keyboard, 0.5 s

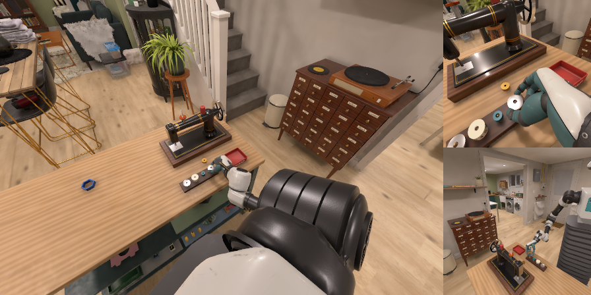R -48 682 467, -69 70 18, 26 0 97, 17, tips 15 23 125, 15 68 126, 6 43 69, -9 41 61, -21 40 55. Base. Head -49 49. Camera 732, 0 75 66, 100 0 0

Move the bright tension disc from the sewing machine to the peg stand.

> f3 w1 x15
